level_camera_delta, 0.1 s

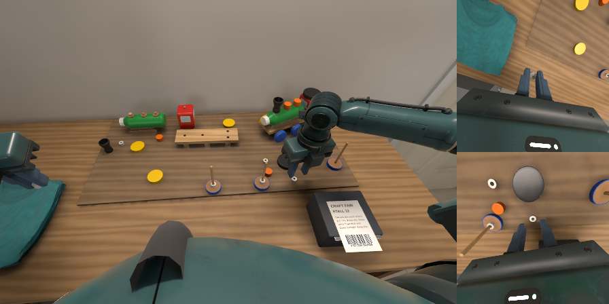R 193 470 342, 0 100 1, 97 0 24, 30. L -369 334 220, -5 98 21, 97 0 24, 13. Base. Head -14 49. Camera 529, 0 75 66, 100 0 0

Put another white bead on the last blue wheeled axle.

R500503501 L500500500500500500487
